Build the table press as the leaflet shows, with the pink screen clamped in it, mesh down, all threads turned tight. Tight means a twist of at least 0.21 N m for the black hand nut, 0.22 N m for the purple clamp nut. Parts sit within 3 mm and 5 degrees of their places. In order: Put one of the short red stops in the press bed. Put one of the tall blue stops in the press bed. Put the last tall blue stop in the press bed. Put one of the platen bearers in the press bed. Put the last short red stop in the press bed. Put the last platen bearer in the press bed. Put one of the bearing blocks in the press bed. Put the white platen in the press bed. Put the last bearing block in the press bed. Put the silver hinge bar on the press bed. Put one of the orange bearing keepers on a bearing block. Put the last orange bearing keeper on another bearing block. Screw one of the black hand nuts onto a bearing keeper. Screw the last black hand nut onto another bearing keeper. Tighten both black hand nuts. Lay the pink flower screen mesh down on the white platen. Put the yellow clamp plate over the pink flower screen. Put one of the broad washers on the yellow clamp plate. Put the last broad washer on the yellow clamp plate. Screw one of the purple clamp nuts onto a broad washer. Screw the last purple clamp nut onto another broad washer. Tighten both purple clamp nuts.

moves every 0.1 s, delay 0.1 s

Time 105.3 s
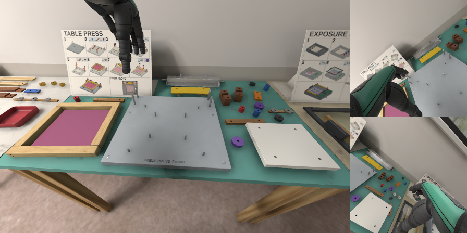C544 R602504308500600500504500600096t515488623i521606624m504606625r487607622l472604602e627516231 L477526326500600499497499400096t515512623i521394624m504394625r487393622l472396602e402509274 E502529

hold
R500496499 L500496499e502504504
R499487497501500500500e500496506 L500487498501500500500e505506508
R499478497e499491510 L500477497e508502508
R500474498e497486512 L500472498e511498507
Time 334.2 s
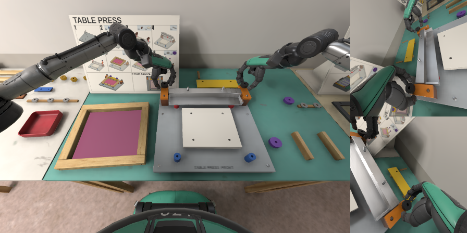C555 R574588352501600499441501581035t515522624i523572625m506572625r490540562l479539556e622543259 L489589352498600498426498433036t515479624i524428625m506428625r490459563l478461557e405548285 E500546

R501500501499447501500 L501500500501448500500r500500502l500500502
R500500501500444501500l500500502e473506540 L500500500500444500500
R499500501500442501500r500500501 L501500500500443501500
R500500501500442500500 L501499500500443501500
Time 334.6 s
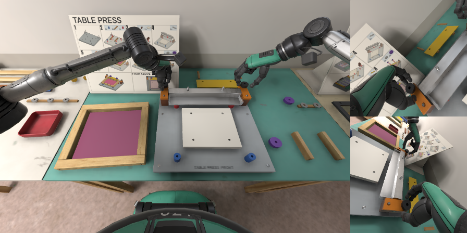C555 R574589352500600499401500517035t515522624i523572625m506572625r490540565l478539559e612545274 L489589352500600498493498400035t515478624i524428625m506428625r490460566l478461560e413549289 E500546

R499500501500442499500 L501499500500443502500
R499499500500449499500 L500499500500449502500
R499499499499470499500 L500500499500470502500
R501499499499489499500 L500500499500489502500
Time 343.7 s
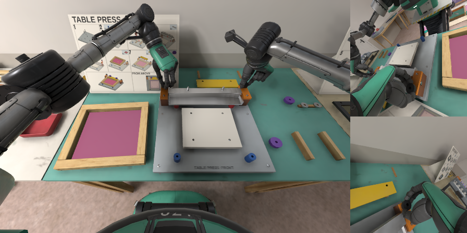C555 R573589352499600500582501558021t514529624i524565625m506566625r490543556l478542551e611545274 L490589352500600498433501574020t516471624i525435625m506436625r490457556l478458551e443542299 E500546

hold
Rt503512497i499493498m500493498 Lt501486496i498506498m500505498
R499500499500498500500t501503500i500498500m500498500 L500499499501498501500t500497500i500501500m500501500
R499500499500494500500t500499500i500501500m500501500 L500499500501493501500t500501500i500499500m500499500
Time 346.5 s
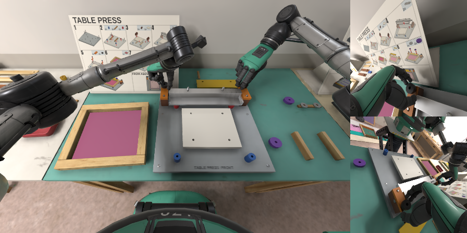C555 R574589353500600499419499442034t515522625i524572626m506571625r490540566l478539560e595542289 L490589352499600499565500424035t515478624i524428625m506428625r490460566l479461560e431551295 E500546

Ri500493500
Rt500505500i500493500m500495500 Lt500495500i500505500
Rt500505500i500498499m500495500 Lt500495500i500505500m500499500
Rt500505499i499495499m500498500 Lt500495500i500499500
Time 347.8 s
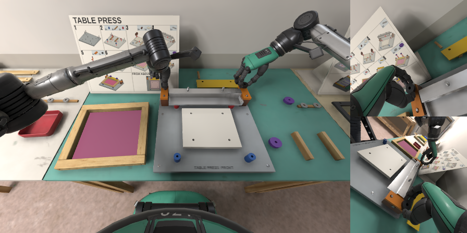C555 R574589352501600498401501515021t514529624i524565625m507566625r490540560l479540554e615545270 L490590352498600499495499400020t516470624i524435625m506434625r490460560l479460555e411549288 E500546

R500499499501553501500l500501498 L499500500500552499500t501473489i498513495r500499498l500500498
R500499499501551501500i498486496r500501498 L499500500500550499500t501475490i498512496m500512495r500499498l500499498
R500499499500549500500 L500500501500549499500t501477491i498511496
R500499499500548500500t504523492m500489496r499501499l500501499 L500500501500548499500r499499499
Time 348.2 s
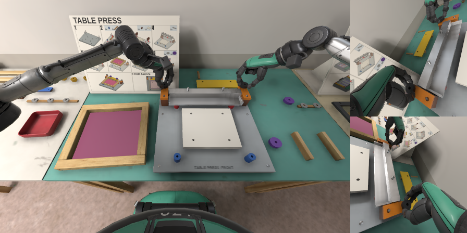C555 R574589352500600498438502578021t514530624i524565625m505566625r490541558l479541552e623542258 L489590352498600499429497430020t516470624i524435625m505434625r490459557l479459552e406548285 E500546

R499500499500549500500e502493498 L500499501499548499500l500499499
R499500499500550500500t504522493i498487496l500501499 L500499501499549499500
R499500499500552499500t504521493m500490496r500501499 L500499501499551499500r500498499
R499500500500554499500t504520493i498488496 L501499501500553499500
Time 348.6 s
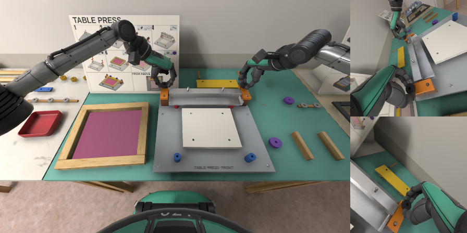C555 R574589352499600498503502600021t514530624i525565626m505566625r490542557l478542551e622541259 L489590352498600499400498493020t516470624i524435625m505435625r490459557l478458551e416549291 E500546

R499500500500555499500r500501499 L501500501499554500500
R499499500499555499500 L501500500499554500500t499476491
R499499500499546499500 L501499500499546500500
R499499500499526499500 L501499499499527500500
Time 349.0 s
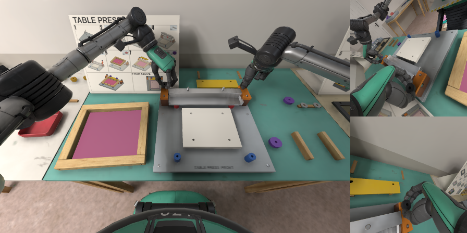C555 R573589352498600499572502569021t514529624i525565625m505566625r490542556l478542551e613545273 L489589352500600499423500563020t517470624i524435625m505435625r490457556l478458551e439544298 E500546

R499499500500509499500
Rt505519494m501491497r500501500
Rt505516496i498491498m501493498 L501499499500500501500
Rt503510498i498494499m500496499 L501499499500499501500t498485495i499507498m500507497
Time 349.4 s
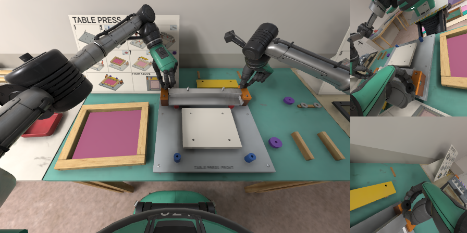C555 R573589352499600500582501558021t514529624i525565625m506566625r490543556l478542551e611546274 L489589352500600499433500574020t517470624i524435625m505435625r490457556l478458551e443543299 E500546

R499499500499498500500t500502500i500499500m499499500r500499500 L501499499500498501500t500497500i500501500m500501500
R499499500499493500500t499500500i500500499m499500500e504495497 L501499499500493500500t500501500i500499500m500499500
R500500500500484500500t500499499i500501499m500501499 L501499500500484500500t500501500i500498500m500498500e477504497
R500500499500472500500t500498499i500502499m500502499 L500500500500472500500t500501500i500498500m500498500
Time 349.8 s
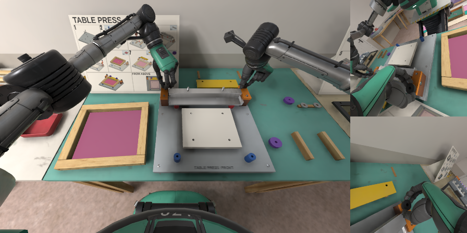C555 R573589352499600499577501563024t514527624i525566625m505567625r490542556l478542551e613544273 L490589352499600499428500569024t517473624i524434625m505433625r490457556l478458551e438544298 E500546

R501500499500457501500t500498499i500503500m500502499 L499500499500457500500t500501500i500498500m500497500
R501499499500447501500t500494500i500505500m500505500r500499502l500499502 L499500498500447500500t500505500i500495500m500496500r500501502l500501502
R501499498501443501500m501504501r500499504l500499503 L499499498501443500500t499506499r500501504l501502503e444508477
R501499499501444501500t501497501m501502501l501498506 L500500499501444499500t499504500i499494501m501498501l501502506
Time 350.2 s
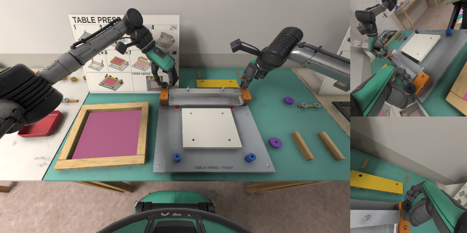C555 R573589352500600497524503597032t514524624i525570625m505571624r490541557l478541552e622542260 L490589352498600499401498513030t516476624i524432624m505430625r490458557l478459552e417549291 E500546

R502499500501447501500r500499506l500499504 L500500499501448499500i499495501r500501506l500501503
R503500501501450502500i499501500l500500503 L500501499500452499500i499500500r500500504
R502500502501452502500r500499504l500500502 L500500500501453500500l500500502
R501499502501452501500e493503514 L500500499501453500500r500500502
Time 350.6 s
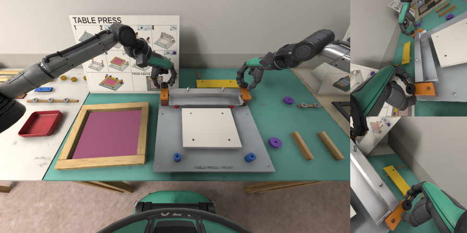C555 R574589352500600498451502587035t515522624i524572625m506571625r490540563l478540557e623541258 L489590352498600499418498442036t515479624i523427625m506428626r490459563l478460556e406548285 E500546

R501499501501450501500r500500502 L500499499501450500500i501501500
R500499501500446501500l501500501 L501500500500447500500l500500502
R499500501500443501500 L501500501500444500500r500501501
R499500501500442500500l500500501 L501500501500443501500r500501501
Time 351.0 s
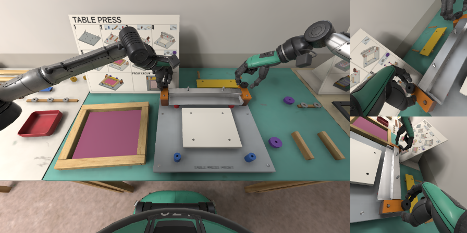C555 R574589352500600499405501531035t515522625i524572625m506571625r490540566l479540558e615544271 L490590352499600499478499403035t515479624i524428625m506429626r490459565l478460558e411548288 E500546

R500500501500442500500l500499501e456496547 L500499501500442501500r500501501
R499500500500442500500 L500499500500442502500r500500501l501501501
R499499500500455499500 L500499499500454502500
R499499499499477499500 L501500499500477502500
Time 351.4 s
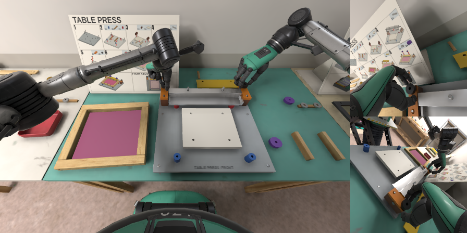C555 R573589353499600500412499452035t515522625i524572625m506571625r490540566l479539559e597542287 L490589352500600499555500417035t514478624i524428625m506429626r490460566l479461560e428551295 E500546

hold
L501500499499499501500
hold
Lt503502500
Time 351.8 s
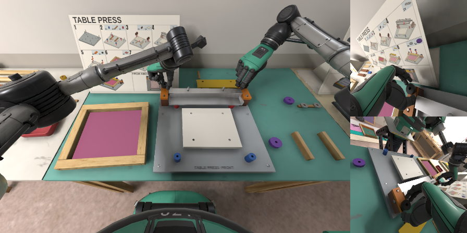C555 R573589353499600500418499442035t515522625i524572625m506571625r490540566l479539559e595542289 L490589352499600499565500424033t513477624i524428625m506429626r490460566l479461560e431551295 E500546

Rt500506500i500496500m500495500 L500500499t502497500i500505500m500506499
Ri500490500
Rm500495500 Lm500506500
Rt500505500i500496500m500495500 Lt500497500i500505500m500499500
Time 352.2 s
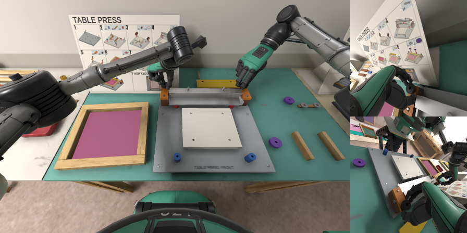C555 R574589352500600499418499442026t515527625i524567625m506568625r490540566l479539559e595542289 L490589352499600499565500424027t515474624i524432625m506433625r490460566l479461560e430551295 E500546

Rt501505499m500497499 Lm500499500
Rt502518494i499492497m500492496r500500498l500501498 Lt500497501i499500500
Rt502522492i498489496m500491495r500500497l501500497 Lt500501500i499501500m500501500
Rt502520493i498490497m500491496l501501497 Lt501489497i499507498m500507498r500500499l500500498
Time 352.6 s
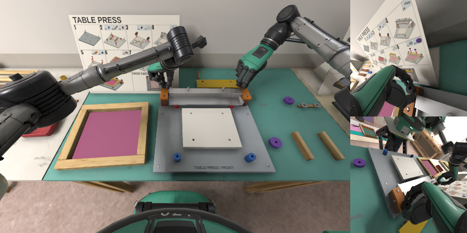C555 R574589352500600499418499442021t515529624i524566625m506566625r490540564l479539558e595542289 L490589352499600499565500424025t515473625i524433626m506432625r490460566l479461560e431551295 E500546

Rt502521493i498488497m500489496r500500497l501501498 Lt502477492i498514496m499512495r500500497l500500497
Rt502521493r500500497l501500498 Lt503473490i498516495m499514494l501500497
R500499500500511500500l500500498 L500500500500511500500t502480493i498512496m499510496r500500497l501499497
R501500500500532499500m499489496r500500497l500500498 L500500500500532500500t502478492i498513496m500512496r500500497e470494493
R501500499500548499500e544506463 L499499499500548500500t502479493i498512496m500510496l500500498
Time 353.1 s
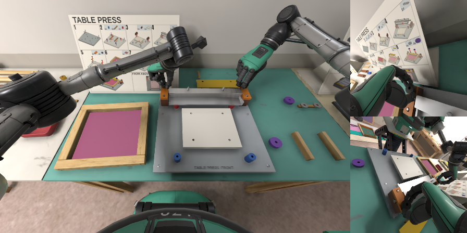C555 R574589352500600499412500452021t515530624i524566625m507566625r490540561l479540555e600543285 L490590352498600499555500417020t515470624i524436625m505434624r490460563l479461556e425550294 E500546

R501499499500554500500t502524492i498486496m499488496r500501497l500501498 L499500499499553500500t502478492m500511496r500500497l500500498
R501500499500555501500t503526490m500487495l500501498 L499500499499554499500t501476492i498514496l500500498
R501500499501555501500i497486495 L499500499499554499500t501474490m500513495r500500497l500499498
R500499499501554500500t504525491r499501499l500501498 L499500500500553499500i498515495r500499497l500499498
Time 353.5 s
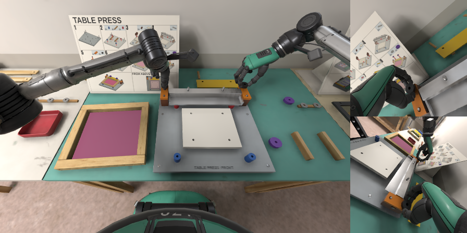C555 R574589352501600498403501526020t514530624i525565625m506565625r490541558l479541552e617544267 L490590352498600498483498401020t516470624i524436625m506434625r490460560l479460554e409549287 E500546

R500499499500552500500t504523492i497487496m500489496r499501499e521488467 L499500500500551499500t501476491i498514495m500513495l500499498e484496491
R500500499500550501500t504522492 L499499500500549499500t501478492i498513496m500511496
R500500499500549501500i498488496r500501499 L499499501499548499500t502479493i498512496r499499499l500499499
R499500499500548500500t503521493m499490497r500502499 L500500501499547499500t502480493i498511496
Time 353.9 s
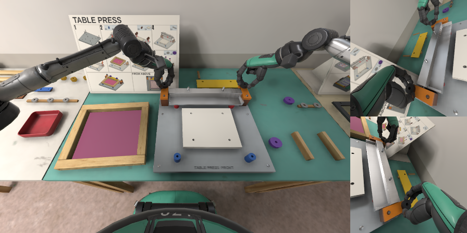C555 R574589352500600498446502584020t514530624i525565625m506565625r490542557l478542551e624540257 L489590352497600499422497438020t515470624i524436625m506434625r490459557l478459552e407548286 E500546

R499500499500549499500t503520493 L500499501499548499500m500510496r499499499
R499500499500551499500i497489497 L500499501499550499500t500481494i498510497m500509497r500498499
R499500500500553499500t504520494 L500499501499552499500
R499499500500554499500e481506532 L500499500500554499500t500480494
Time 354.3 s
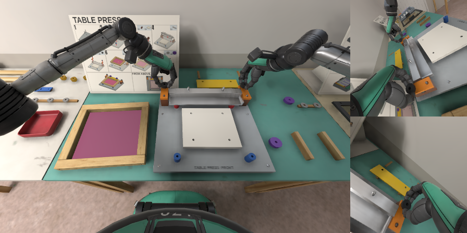C555 R574589352499600499515502599020t514530624i525565625m505565625r490543556l478542551e621542261 L489590352498600499400498504020t516471624i524436625m507435625r490457556l478458551e419549292 E500546

R499499500499555499500 L501500500500554500500
R499499500499552499500 L501499500499552500500
R499499500499535498500t504519494m501492497 L501499500499535501500
R499499500499515499500t505518494i498490497 L501499499t499481494
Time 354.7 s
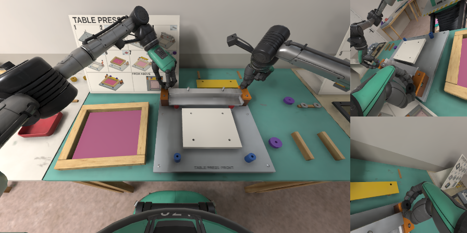C555 R573589352498600500578502563020t513530624i524565625m505565625r490543556l478542551e612545274 L490589352500600499429501570021t517471624i524436625m507435625r490457556l478458551e441543298 E500546

L500499499500503501500
Rt507517495 L500499499t497482494m499507497
Ri498491497 Lt496482494
hold
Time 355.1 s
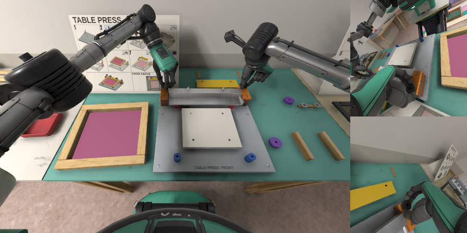C555 R573589352499600499582502558021t513529624i525565625m506565625r490543556l478542551e611545275 L490589352499600499433500574020t518471624i524436625m506436625r490457556l478458551e443542299 E500546

Rt507517495 Lt496481493
R500499499500499500500t504509498i498495499m500495499 L500499499500499500500t498489497i499506498m500504498
R500499499500498500500t500501500i500499500m500499500 L500500499500498500500t500499500i500501500m500501500
R500500500500493500500t500499500i500501500m500501500 L500500499500493500500t500501500i500499500m500499500
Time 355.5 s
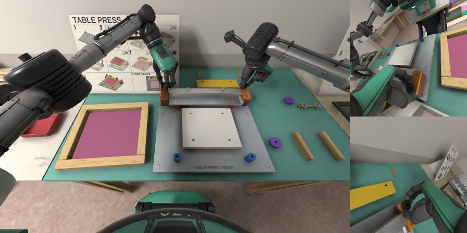C555 R573589352499600499581501559022t513529624i525566625m506566626r490543556l478542551e611545274 L490589352499600499431500573021t518472624i524435625m506435625r490457556l478458551e442543299 E500546

R500500500500483500500t500499500i500501500m500502500 L500500499501483500500t500501500i500498500m500498500e474505498
R500500499500472500500t500498500i500502500m500502500 L500500500501470500500t500501500i500497500m500497500
R500501499500461500500t500498500i500503500m500502500e522491472 L499501500500454500500t500502500i500497500m500497500
R501501499500454501500t500493500i500506500m500505500r500499502l500499501 L499500499500444500500t499506500i500494500m500495500r500501502l500501501
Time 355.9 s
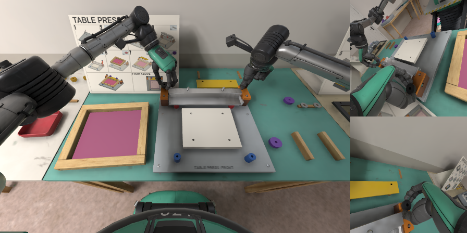C555 R573589352499600498553502585027t514526625i525568625m506568626r490543556l478542551e617543267 L490590352498600499408498539027t517474624i524433625m506432625r490457556l478458551e427547295 E500546

R502501498501452501500t500493500i499504500r500498506l500498505 L499500499501441500500t499505500r500500504l500501503
R502500499501454501500t501496500r500499504l500498504 L501500499501443499500t498503500i499494500m501497500r500501504l500501503
R501500500501456501500r500497504l501499506 L501501499501447499500i499493501r500503504l501501506e467495482
R501500501501458501500t501501500m500500499r500498504 L501501499501449499500i500498500r500502505l500500503e479497488
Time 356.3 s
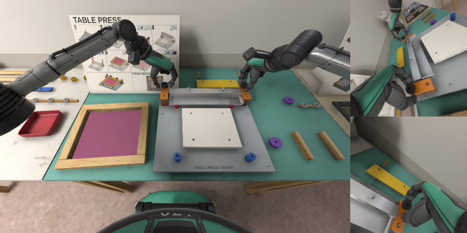C555 R574590352500600498489502599037t514520625i524572625m506573626r490541561l478540555e623540258 L489590352497600499409497459036t516479624i524427625m506428625r490458560l478460555e408548287 E500546

R502499501501458501500l501500504 L501500499501449499500l500500503e494515491
R502500500500456501500l500500502 L500500499500446500500r500499503l500500502e508529496
R501499501500454501500r500500502 L499499501500443500500i500501500r500500502
R500500501500453501500 L500500501500441500500r500500502
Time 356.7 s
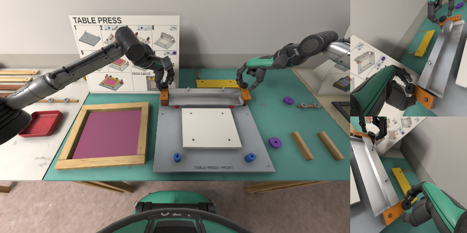C555 R574589352501600498433502574036t515521625i524572625m506572625r490539564l478539559e622541259 L489590352499600498463498407036t515479624i524427625m507428625r490459565l478460558e409555285 E500546

R500499501501465502500r500501501 L501500501501457501500
R500500501500484501500r500501501 L500500500501480501500l501501501
R500499500500496500500 L499500500500494501500
L499499499
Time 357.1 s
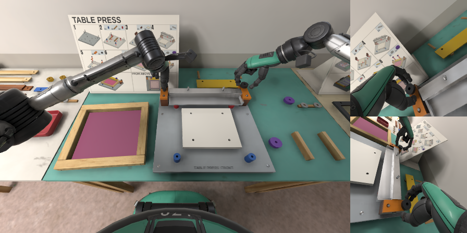C555 R574589352500600499413500549036t515521625i524572625m506572625r490540566l478540559e619543264 L490590352499600499501499400036t515479624i524428625m507428625r490459566l479461559e415557288 E500546

hold
hold
hold
hold
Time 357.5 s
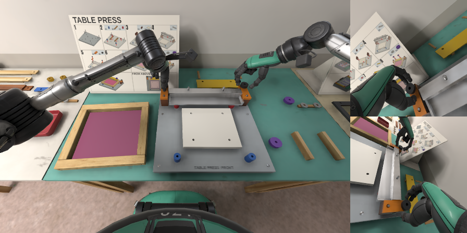C555 R574589352500600499413500549036t515521625i524572625m506572625r490540566l478540559e619543264 L490590352499600499501499400036t515479624i524428625m507428625r490459566l479461560e415557288 E500546

R500500499
hold
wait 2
Rt500505500i500496500m500497500 Lt500496500i500504500m500503500
R499499499t500506500i500495500m500496500 L499500499t500495500i500505500m500504500
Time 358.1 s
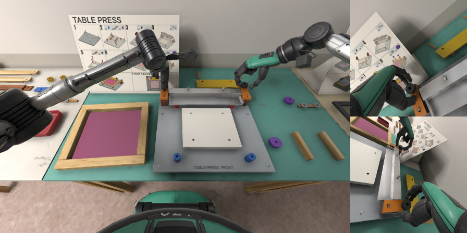C555 R574589352500600499413500549034t515522625i524571625m506572625r490540566l478540559e619543264 L490590352499600499501499400035t515478624i524428625m507429625r490459566l479461560e416557288 E500546

Ri500495500m500496500 Lm500504500
Rt500505500i500495500m500496500 Lt499496500i500505500m500504500
Rt500505500i500495500m500496500 Lt499496500i500505500m500504500
Rt501500500i500499500m500496501 Lt500496500i499500500m500504500
